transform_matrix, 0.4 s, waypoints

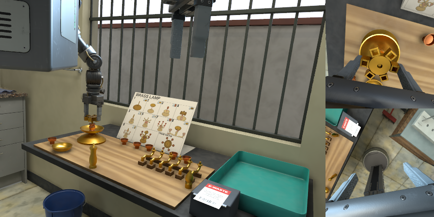R 350 -163 466, 0 0 -100, 0 -100 0, 110. L 157 679 142, 0 0 -100, 70 -72 0, 84. Camera 214 -571 437, 24 95 -18, 97 -23 8
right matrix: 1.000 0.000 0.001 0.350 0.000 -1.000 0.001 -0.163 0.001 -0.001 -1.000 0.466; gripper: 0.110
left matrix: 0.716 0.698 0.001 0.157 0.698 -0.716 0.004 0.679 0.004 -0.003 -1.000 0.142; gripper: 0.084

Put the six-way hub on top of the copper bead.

right matrix: 1.000 -0.001 0.001 0.350 -0.001 -1.000 0.002 -0.164 0.001 -0.002 -1.000 0.466
left matrix: 0.716 0.698 0.002 0.156 0.698 -0.716 0.006 0.678 0.006 -0.003 -1.000 0.137; gripper: 0.074
